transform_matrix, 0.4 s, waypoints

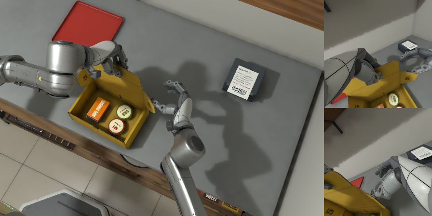R 627 -261 181, 24 88 -40, 96 -26 -1, 48, tips 13 19 134, 25 84 135, 6 84 135, -12 84 131. L 613 -134 257, -3 -31 -95, -100 10 0, 0, tips 17 -42 133, 25 -55 134, 7 -55 135, -11 -55 131. Base. Camera 202 -469 1253, 33 16 -93, 42 -91 -1
right matrix: 0.114 0.965 0.236 0.627 0.389 -0.262 0.883 -0.261 0.914 -0.009 -0.405 0.181; gripper: 0.048; thumb: 0.013 0.019 0.134; index: 0.025 0.084 0.135; middle: 0.006 0.084 0.135; ring: -0.012 0.084 0.131
left matrix: -0.092 -0.995 -0.027 0.613 -0.945 0.096 -0.312 -0.134 0.313 -0.003 -0.950 0.257; gripper: 0.000; thumb: 0.017 -0.042 0.133; index: 0.025 -0.055 0.134; middle: 0.007 -0.055 0.135; ring: -0.011 -0.055 0.131
base: 0.000 0.000 0.000

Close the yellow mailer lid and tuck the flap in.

right matrix: 0.047 0.994 0.097 0.597 0.390 -0.107 0.915 -0.210 0.920 -0.005 -0.393 0.181; gripper: 0.051; thumb: 0.013 0.016 0.134; index: 0.025 0.083 0.136; middle: 0.006 0.083 0.135; ring: -0.011 0.084 0.131
left matrix: -0.088 -0.996 -0.031 0.613 -0.947 0.093 -0.309 -0.134 0.310 0.003 -0.951 0.250; thumb: 0.021 -0.080 0.112; index: 0.021 -0.036 0.124; middle: 0.005 -0.043 0.128; ring: -0.011 -0.048 0.128
